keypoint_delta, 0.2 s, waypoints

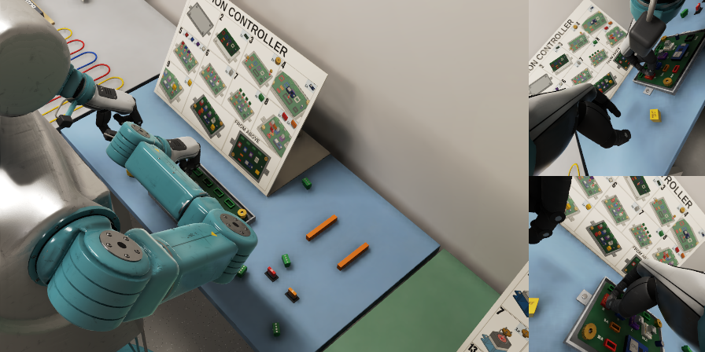R -157 1076 870, 2 100 6, 78 -5 63, 0, tips 15 36 124, 16 57 126, 6 45 62. L -290 1036 946, 0 100 0, -93 0 -36, 18, tips 15 -24 124, 15 -70 126, 6 -43 74. Base. Camera 1917, 1 78 63, 100 -1 0

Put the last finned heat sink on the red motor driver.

R501493501498500498498500498t500499500i500501500m500500500 L500501499497499500505499504t500500500i499500500m500500500 B500500500
